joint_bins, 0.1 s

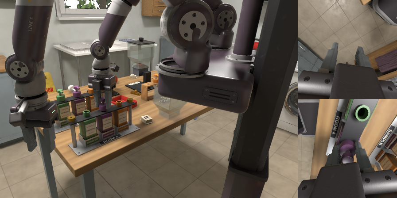R joints -38 48 29 75 0 29 -63, 409 83 150, 0 0 -100, 98 18 0, 35. L joints 35 33 39 90 1 18 -101, 364 399 164, 1 0 -100, -91 -41 -1, 41. Torso joints 883. Base. Camera -103 690 521, 41 -82 -40, -88 -46 3

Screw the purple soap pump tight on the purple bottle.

128 128 128 128 128 128 173 81 128 128 128 128 128 128 128 111 128 128 128 128
